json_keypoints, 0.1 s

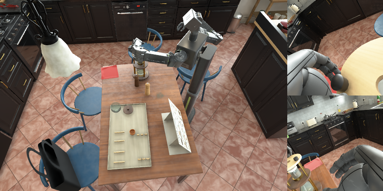R 301 -342 448, 8 86 -50, 100 -9 0, 27, tips 13 20 105, 18 59 106, 3 59 106, -11 60 102, -23 61 92. L 578 126 347, -3 0 -100, -97 26 3, 30, tips 12 -18 104, 20 -62 105, 5 -60 105, -8 -33 52, -18 -33 47. Base. Camera -268 1220 1516, 32 -49 -81, -84 -55 0
{"right": {"points": [291.8, -445.7, 508.2, 277.4, -340.3, 447.9, 324.3, -344.4, 447.9], "thumb": [12.6, 19.5, 104.6], "index": [17.7, 59.1, 105.7], "middle": [3.0, 59.3, 105.8], "ring": [-10.6, 59.8, 102.5], "little": [-23.1, 60.9, 92.2]}, "left": {"points": [580.8, 125.8, 467.0, 553.7, 132.7, 347.7, 601.8, 119.9, 346.4], "thumb": [12.4, -18.5, 104.2], "index": [20.1, -61.6, 105.2], "middle": [5.3, -60.1, 104.8], "ring": [-7.9, -33.5, 51.6], "little": [-17.7, -32.7, 47.0]}, "base": [0.0, 0.0, 0.000]}

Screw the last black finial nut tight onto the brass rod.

{"right": {"points": [292.0, -445.6, 508.2, 277.6, -340.2, 447.9, 324.5, -344.4, 447.9], "thumb": [12.5, 19.5, 104.6], "ring": [-10.6, 59.0, 102.4]}, "left": {"points": [580.1, 125.8, 468.4, 555.2, 119.1, 348.5, 603.3, 132.1, 348.2], "thumb": [12.7, -18.4, 104.1], "index": [20.1, -60.5, 105.2], "middle": [5.3, -60.3, 104.8], "ring": [-8.0, -33.9, 53.9], "little": [-18.2, -33.2, 49.4]}, "base": [-0.1, 0.1, 0.000]}
